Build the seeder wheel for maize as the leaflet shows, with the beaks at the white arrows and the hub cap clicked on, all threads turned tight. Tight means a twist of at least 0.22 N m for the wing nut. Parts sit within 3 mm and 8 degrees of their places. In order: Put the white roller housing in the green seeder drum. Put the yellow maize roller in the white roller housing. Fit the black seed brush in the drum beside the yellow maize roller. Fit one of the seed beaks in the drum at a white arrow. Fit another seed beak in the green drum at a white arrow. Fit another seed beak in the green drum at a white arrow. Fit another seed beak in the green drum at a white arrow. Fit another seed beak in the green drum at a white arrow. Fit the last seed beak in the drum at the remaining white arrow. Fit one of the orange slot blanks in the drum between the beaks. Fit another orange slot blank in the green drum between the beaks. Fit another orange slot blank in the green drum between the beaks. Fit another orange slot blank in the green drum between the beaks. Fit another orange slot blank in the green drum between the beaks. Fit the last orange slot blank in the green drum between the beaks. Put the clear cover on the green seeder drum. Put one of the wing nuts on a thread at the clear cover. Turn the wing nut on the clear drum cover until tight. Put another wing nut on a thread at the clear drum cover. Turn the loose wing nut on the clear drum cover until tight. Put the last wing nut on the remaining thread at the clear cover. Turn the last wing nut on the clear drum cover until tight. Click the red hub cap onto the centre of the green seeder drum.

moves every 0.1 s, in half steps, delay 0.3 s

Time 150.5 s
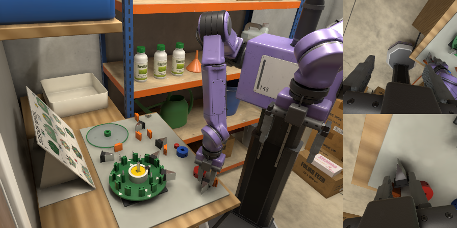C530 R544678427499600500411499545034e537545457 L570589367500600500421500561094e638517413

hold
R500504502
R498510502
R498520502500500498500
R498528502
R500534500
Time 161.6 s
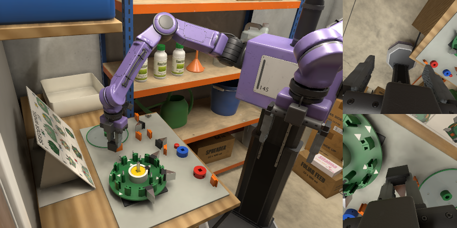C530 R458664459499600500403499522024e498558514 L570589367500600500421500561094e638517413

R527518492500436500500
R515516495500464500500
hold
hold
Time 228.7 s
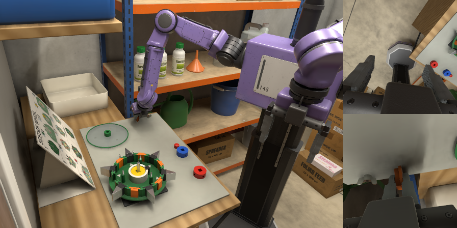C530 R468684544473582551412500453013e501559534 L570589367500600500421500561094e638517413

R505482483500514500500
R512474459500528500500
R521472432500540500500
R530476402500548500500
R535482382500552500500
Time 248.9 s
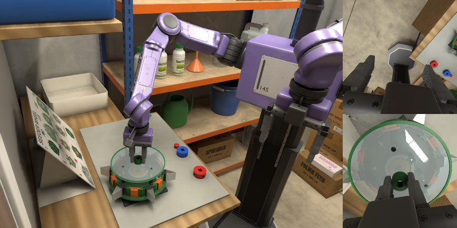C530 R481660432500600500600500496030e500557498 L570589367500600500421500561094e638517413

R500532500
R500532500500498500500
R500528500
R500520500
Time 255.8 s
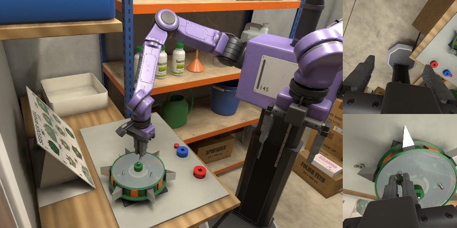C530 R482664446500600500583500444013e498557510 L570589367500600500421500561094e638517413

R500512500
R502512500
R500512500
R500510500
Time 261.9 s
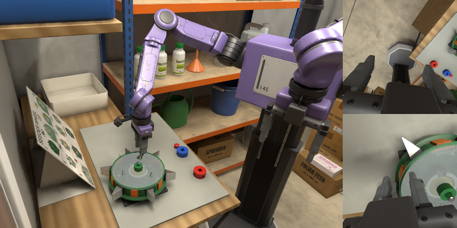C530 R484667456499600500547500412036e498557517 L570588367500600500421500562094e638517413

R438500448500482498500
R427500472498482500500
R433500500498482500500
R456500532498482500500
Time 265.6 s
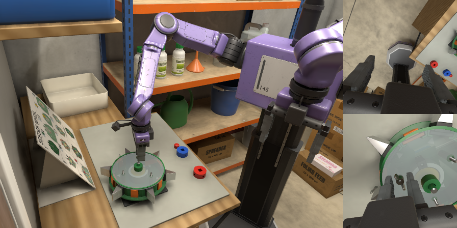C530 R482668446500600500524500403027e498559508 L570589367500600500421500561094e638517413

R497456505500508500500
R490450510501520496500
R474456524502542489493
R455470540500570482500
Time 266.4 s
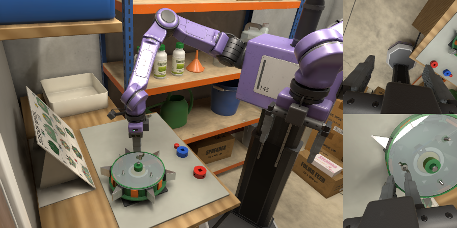C530 R476659451508600499492500400020e498558517 L570589367500600500421500561094e638517413

R442530545483614475500e501546565
R452530533482600481500
R466528521485576487500
R476522513491548494500
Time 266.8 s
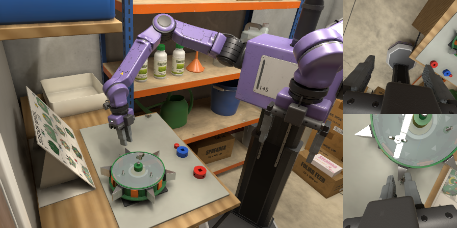C530 R465662460519597483433500426020e497565527 L570589367500600500421500561094e639517413

R487516507495524497500
hold
hold
hold
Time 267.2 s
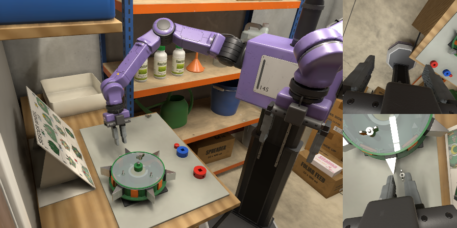C530 R460666463516594470412500453020e498570533 L570589367500600500421500561094e638517413

hold
R502504502
R502510502500498500500
R502522502500496500500
R500534500
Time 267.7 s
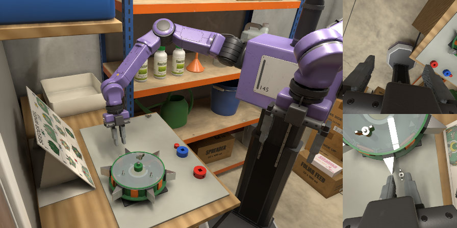C530 R460667463516594470411500454020e498570533 L570589367500600500421500561094e638517413

R500548500
R500558500
R500564500
R500566500
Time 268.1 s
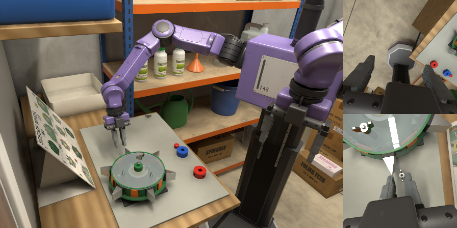C530 R460672463516594470412500452020e497572531 L570589367500600500421500561094e638517413

R500560500
R500552500
R500538500
R500524500
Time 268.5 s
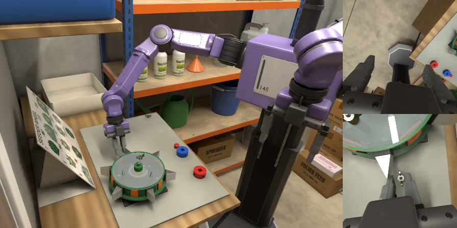C530 R460682463517594470412501452020e496576526 L570589367500600500421500561094e638517413

R500514500
hold
hold
hold
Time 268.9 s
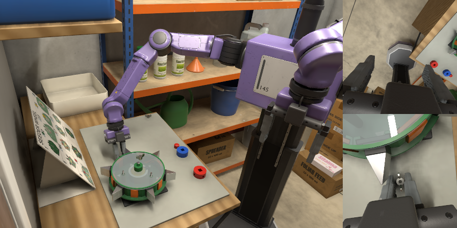C530 R460687463517594470412500452020e495579524 L570589367500600500421500561094e638517413

R500498500500500500480
hold
hold
hold
hold
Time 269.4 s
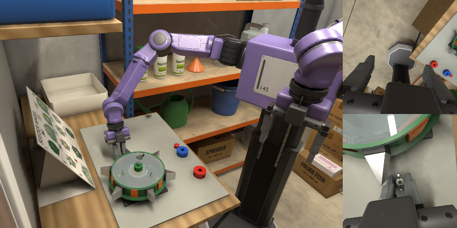C530 R460687463516594470412500452014e495579524 L570589367500600500421500561094e638517413

R494492499
R483486497
R460480492498502500500
R440480488
R434490487500502500500
R442504488500502502500
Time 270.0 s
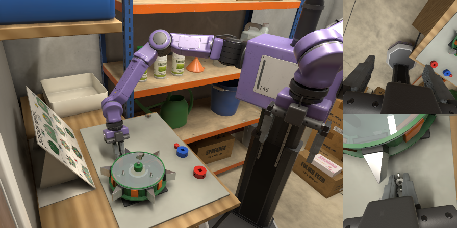C530 R458685463516594470412500452014e495579523 L570589367500600500421500561094e638517413

R463516491
R481520496
hold
R498508500
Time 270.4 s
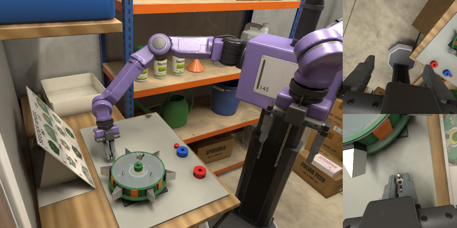C530 R448685461516594470412500453014e494583516 L570589367500600500421500561094e638517413

hold
hold
hold
hold
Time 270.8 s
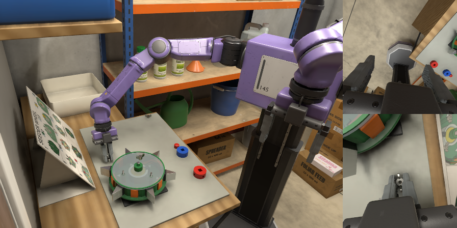C530 R447687461515594470411499453014e494585515 L570589367500600500421500561094e638517413

R500500500500500500510
R500500500500500500506
hold
hold
R500488500
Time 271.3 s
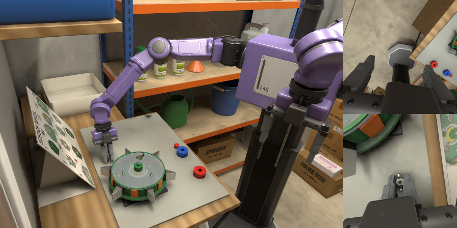C530 R447687461515594470411499453024e494585515 L570589367500600500421500561094e638517413

R502470500
R500460500504504501500
R500460500511512504500
R500470500522522508504
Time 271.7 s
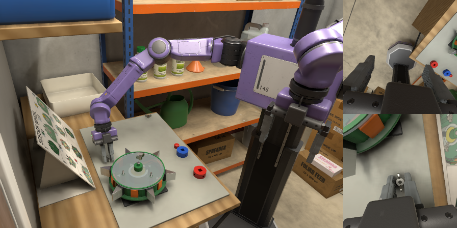C530 R447687461515594470412499453020e494584516 L570589367500600500421500561094e638517413

R500476500533532513500
R500482502542538514500
R498482502544540515500
R497486505537534513500
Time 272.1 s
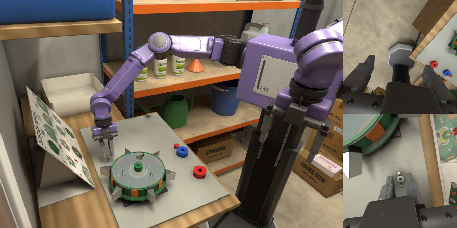C530 R447681461511596475408500460024e494577516 L570589367500600500421500561094e638517413

R498492502526524507500
hold
hold
hold
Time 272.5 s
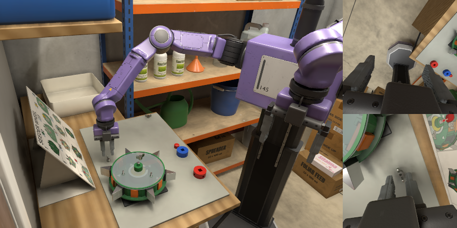C530 R447678461501600496402500479024e495570507 L570589367500600500421500561094e638517413

hold
hold
hold
hold
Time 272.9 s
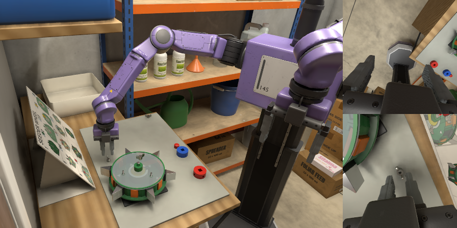C530 R447678461500600500401500483024e495570505 L570589367500600500421500561094e638517413

R500504500
R500510500500502502500
R500522500
R500532500
R500538500502502500500
R500540500
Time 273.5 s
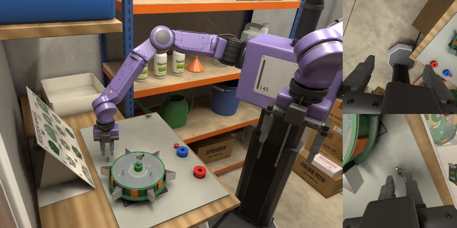C530 R447680461500600500401500483024e495571505 L570589367500600500421500561094e638517413

R500534500
R500526500
hold
R502506500498500500476
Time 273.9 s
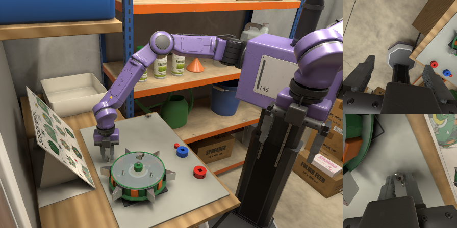C530 R447686461500600501401500484024e495576502 L570589367500600500421500561094e638517413

hold
hold
R500500500
R500498500500498500500
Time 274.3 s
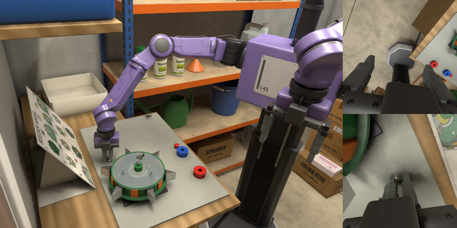C530 R447688461500600500401500484013e495577502 L570589367500600500421500561094e638517413

R500486500500490500500
R502470498500476500500
R507438492500454500500e502452510
R512410481502434500500e507434515
R526388458502416500500
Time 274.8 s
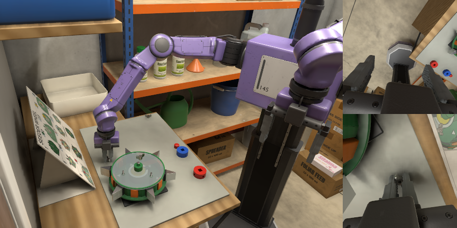C530 R447687461500600500402500482013e495576503 L570589367500600500421500561094e638517413

R539380435502408500500
R554394407502402500500
R566416386502402500500
R574448374502402500500
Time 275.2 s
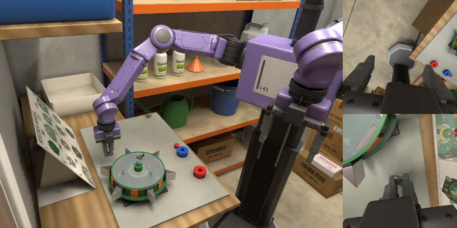C530 R449673458499600500414500449013e496565505 L570589367500600500421500561094e638517413

R574476374500404500500
R565500390500414500500
R554516409500428498500
R536522437500450498500
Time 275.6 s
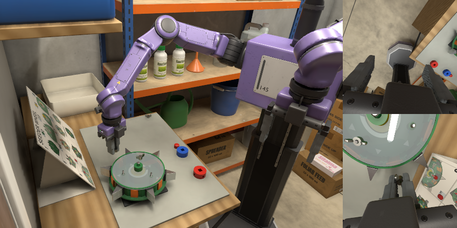C530 R459660440499600501453500412013e499560497 L570589367500600500421500561094e638517413

R523524463
R511516483498488500500
hold
R502502498
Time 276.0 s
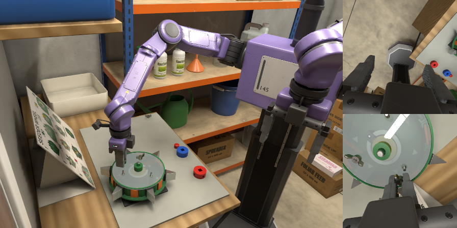C530 R468662426500600501489501401013e501563488 L570589367500600500421500561094e638517413

hold
hold
hold
R500502500500498500500
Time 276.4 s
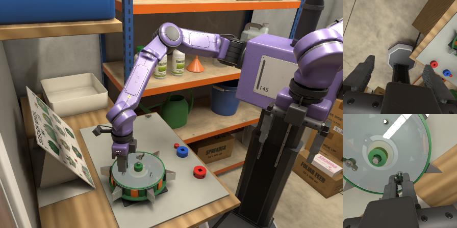C530 R469664425500600500492500400013e501564488 L570589367500600500421500561094e638517413

R500504502500496500500
R500506502
R500508502
R500512500
R500512500
R500512500
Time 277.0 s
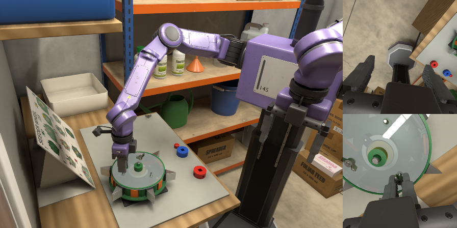C530 R469665425500600500494500400013e501565488 L570589367500600500421500561094e638517413

R500510500
R500510500
R500508500
hold
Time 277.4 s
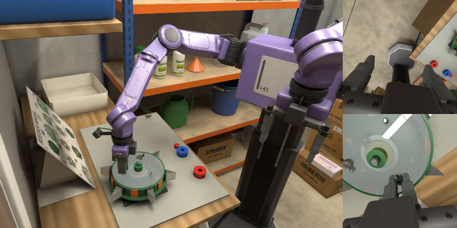C530 R468667425500600500494500400013e501566487 L570589367500600500421500561094e638517413

hold
hold
R500504500500538500500
R500504500500578500500e506492491
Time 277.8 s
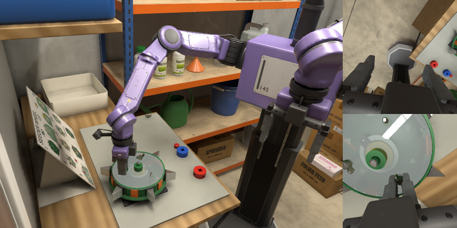C530 R468667425500600500494500400013e501566487 L570588367500600500421500561094e638517413

R500504500500618500500
R500504500500642500500
R500504500500656500500
R500504500500660500500
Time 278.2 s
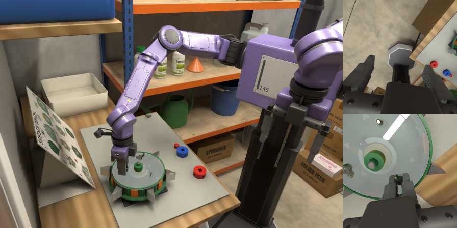C530 R468667425500600500472500404013e501566486 L570588367500600500421500561094e638517413

R500504500500652500500e510490481
R500504500500634500523
R500504500500594500500
hold
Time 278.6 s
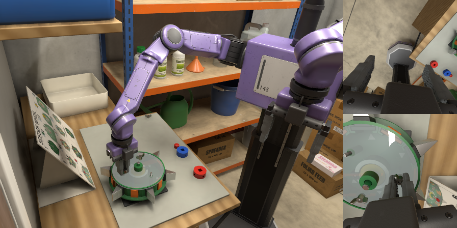C530 R468668425500600500410500456013e503564484 L570589367500600500421500561094e638517413

hold
R500498498500502500500
R501496487500474500500
R501496473500448500500
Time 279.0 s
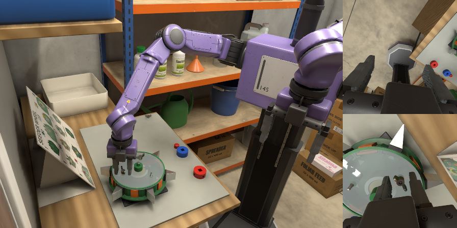C530 R468668425500600500400500504036e504563482 L570589367500600500421500561094e638517413

R488496453500444500500
R472500445500456500500
R457500460500470500500
R449500488500478500500
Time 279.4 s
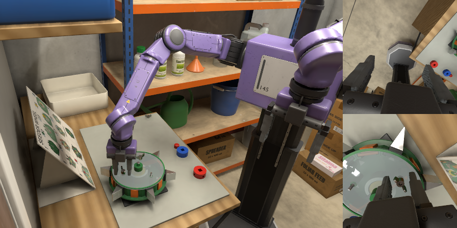C530 R468668422500600500401500490036e504565480 L570588367500600500421500561094e638517413

R448500525498480500500
R454500553498482502500
R474500571498482502500
R499500572500482502500
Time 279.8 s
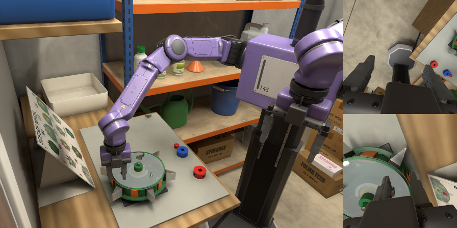C530 R462668417500600501404501472037e505573477 L570589367500600500421500561094e638517413

R529500551500482500500
R552498522500482498500
R560498485500482500500
R560498457502482500500e516488468
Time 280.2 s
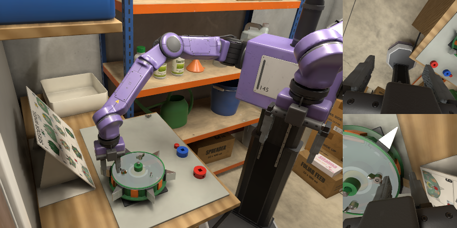C530 R458668427499600500407499462036e501568485 L570589367500600500421500561094e638517413

R545498433502482500500e522508448
R527500423500482498500e524524440
R494500434500482498500e518542449
R468500454500482500500
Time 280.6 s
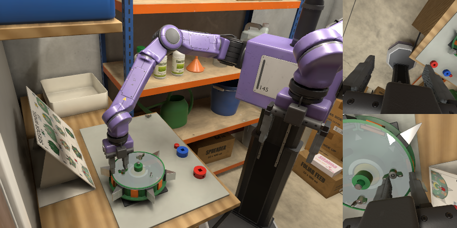C530 R466668425499600500411499454036e503565483 L570589367500600500421500562094e638517413

R447500491500482500500
R439500521498482500500
R447500550498482500500
R465500565498482500500
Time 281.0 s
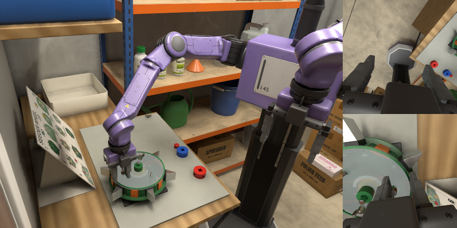C530 R466668416500600501417501445037e505572476 L570589367500600500421500561094e638517413

R493500565500482502500
R525500550500482500500
R552500522502482500500
R568500492502482500500
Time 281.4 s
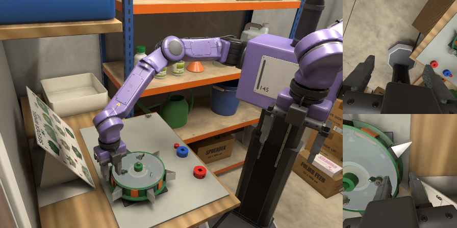C530 R458668422500600500422500437036e502571482 L570589366500600500421500561094e638517413

R569498461500482500500
R557498439500482500500
R531498432500482500500
R497500439500482500500
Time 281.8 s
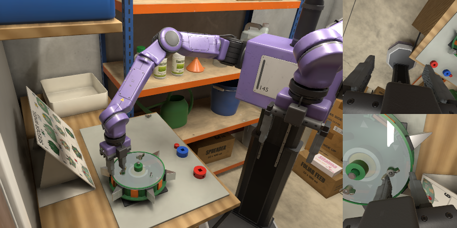C530 R465668426499600500429500430036e502566485 L570589367500600500421500561094e638517413

R466500462500482500500
R442500486500482500500
R434500518500482500500
R439500541500482500500
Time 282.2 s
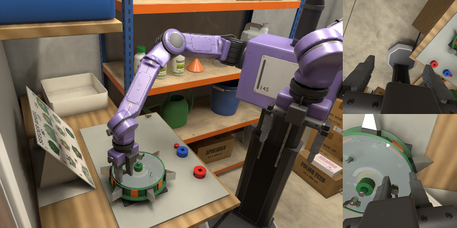C530 R470668416500600500436500423037e504570478 L570589367500600500421500562094e638517413

R459500558500482500500
R490500561500482500500
R528500545500482500500e486458542
R556498525500482500500e494452532
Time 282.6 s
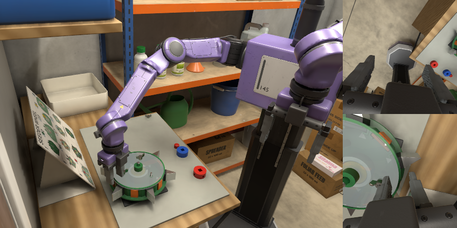C530 R460667418500600501444501417036e503573480 L570589366500600500421500561094e639517413

R575500497500482500500e504460507
R578500473500482500500
R563500452500482500500
R537498441500482500500
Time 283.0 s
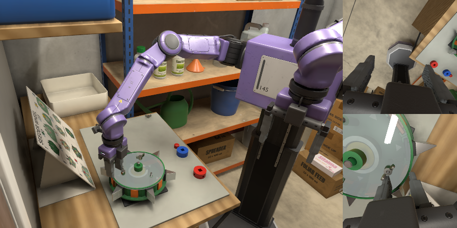C530 R464668424500600500453500412036e501567485 L570589367500600500421500561094e638517413

R497500446500482500500
R465500458500482498500
R437500483500482500500
R426500509500482500500
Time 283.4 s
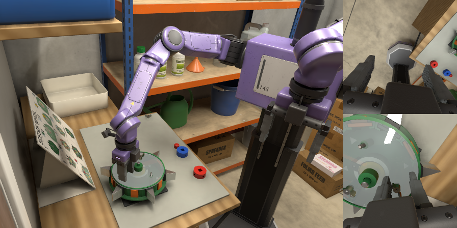C530 R473668418499600500462500408037e504567480 L570588367500600500421500562094e638517413

R436500534500482500500
R457500550500482500500
R497500554500482500500
R530498547500482502500
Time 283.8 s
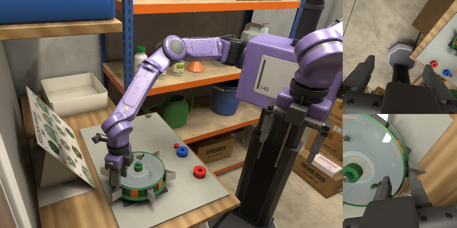C530 R464668415500600500471500404036e504574478 L570589367500600500421500561094e638517413

R546500533500482502500
R549502518500476500500
R537504511500442500500
R522504508500410500464
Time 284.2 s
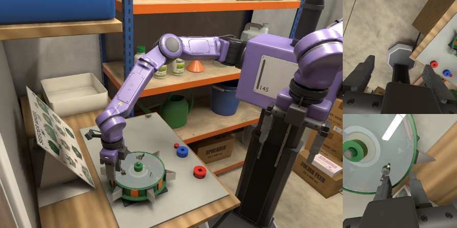C530 R463668422500600500481500402036e501569485 L570589366500600500421500561094e638517413

R509502504500416500500
hold
hold
R500500500500492500500
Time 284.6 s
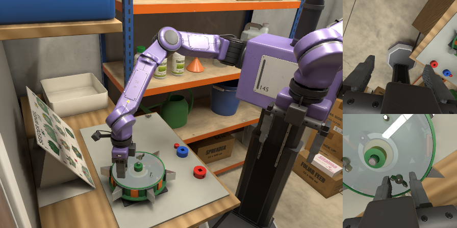C530 R468668425499600500513500401036e500567488 L570589367500600500421500561094e638517413

hold
R500500500500506500500
R500500500500536500500
R500500500500574500500e506492489
